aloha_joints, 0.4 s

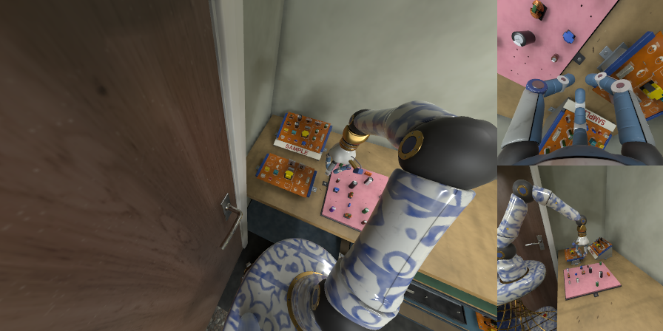R joints -2 28 5 99 -3 53 -91, 525 49 83, -1 0 -100, -17 99 0, 19, tips 0 -18 146, 15 9 146, -15 9 146. Torso joints 537. Base. Camera 6 183 678, 53 25 -81, 43 -90 0
[-0.038, 0.495, 0.089, 1.732, -0.053, 0.927, -1.591, 0.14, 0.000, -0.018, 0.146, 0.015, 0.009, 0.146, -0.015, 0.009, 0.146, 0.537, 0.000, 0.000, 0.000]

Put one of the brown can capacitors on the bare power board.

[0.008, 0.577, 0.003, 1.699, -0.006, 0.876, -1.583, 0.14, 0.000, -0.017, 0.147, 0.016, 0.009, 0.146, -0.014, 0.009, 0.146, 0.537, 0.000, 0.000, 0.000]
